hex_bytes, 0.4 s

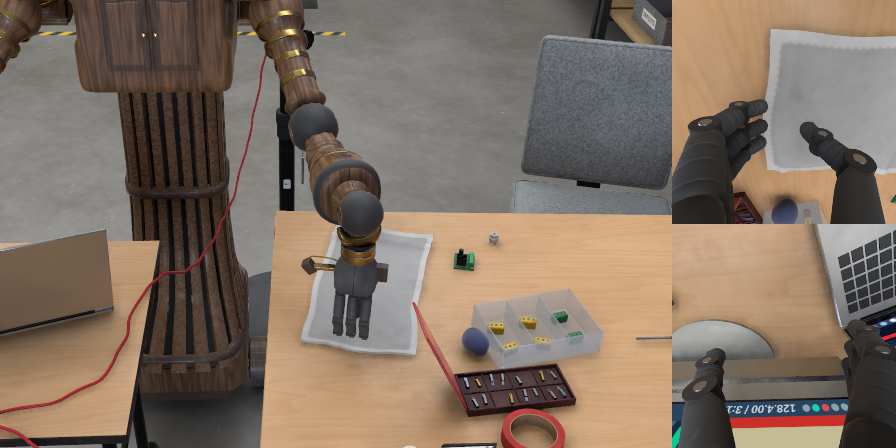R -780 971 1190, 0 100 0, 100 0 7, 126, tips 0 -75 145, 23 74 147, 0 74 147, -23 74 147. L 61 1033 1229, 0 100 2, 16 -2 99, 34, tips 0 27 144, 23 -26 147, 0 -25 147, -23 -27 147. Camera 1085, 1 56 83, 100 -3 0

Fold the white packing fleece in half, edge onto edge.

80080080080080080000080080080080080080080080080080080080079375C93473C8067FCC0F8007F980C800818800800818800800819801
